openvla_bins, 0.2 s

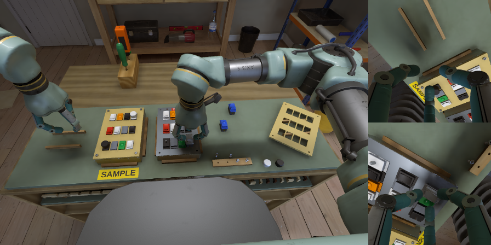R 18 35 569, 0 57 82, 5 82 -57, 28, tips 0 -22 147, 19 11 147, -19 11 147. L -351 7 536, 0 61 79, -6 -79 61, 37, tips 0 27 146, 23 -14 147, -23 -14 147. Base. Head -4 52. Camera 577, 0 -61 -79

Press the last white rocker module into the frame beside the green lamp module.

128 128 127 122 127 129 34 128 131 128 125 126 128 131 126 128 128 128 128 128 128 128 67 128 128 128 128 128 128 128 128 128 128 128 128 128 128
